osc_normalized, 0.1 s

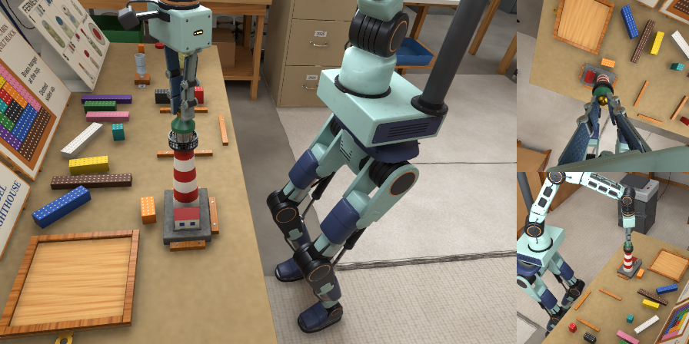R 532 135 277, 1 0 -100, 43 -90 0, 19. Camera 643 755 644, -32 -70 -64, -94 34 9

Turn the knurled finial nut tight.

[0.000, 0.000, 0.000, 0.000, 0.000, 0.000, 0.55]
